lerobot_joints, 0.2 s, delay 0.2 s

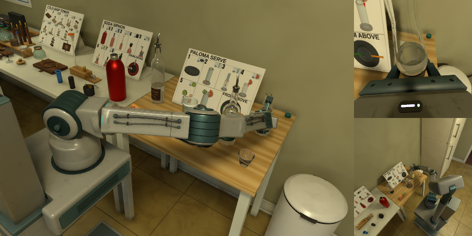R joints 67 87 62 62 -15 18 109, 750 -395 94, 85 13 -51, 20 -98 8, 61. Torso joints 596. Base. Camera -302 -602 774, 69 44 -57, 57 -82 4
{"j1.pos": 66.6, "j2.pos": 86.6, "j3.pos": 62.3, "j4.pos": 61.8, "j5.pos": -14.8, "j6.pos": 18.0, "j7.pos": 108.7, "grip.pos": 55, "t1.pos": 596.4, "forward.pos": 0.0, "left.pos": 0.0, "turn_left.pos": 0.0}

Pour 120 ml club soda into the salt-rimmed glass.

{"j1.pos": 78.5, "j2.pos": 73.8, "j3.pos": 57.3, "j4.pos": 85.1, "j5.pos": -18.1, "j6.pos": 4.1, "j7.pos": 104.3, "grip.pos": 42, "t1.pos": 596.6, "forward.pos": -0.1, "left.pos": 0.0, "turn_left.pos": 0.0}
